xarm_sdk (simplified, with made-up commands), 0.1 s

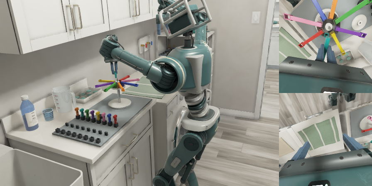R 346 -331 418, 0 0 -100, 0 100 0, 110. L 499 61 219, 1 0 -100, 65 76 1, 11. Base. Camera -471 1254 680, 51 -77 -37, -85 -53 -6
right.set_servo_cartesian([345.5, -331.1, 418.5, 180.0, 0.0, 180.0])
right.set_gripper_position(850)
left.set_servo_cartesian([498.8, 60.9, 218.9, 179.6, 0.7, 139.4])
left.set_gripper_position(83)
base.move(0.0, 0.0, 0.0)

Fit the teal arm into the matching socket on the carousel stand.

right.set_servo_cartesian([345.6, -330.8, 418.6, 180.0, 0.0, 180.0])
left.set_servo_cartesian([498.9, 60.7, 210.8, 179.9, 1.0, 139.4])
left.set_gripper_position(0)
base.move(-0.1, 0.1, 0.0)
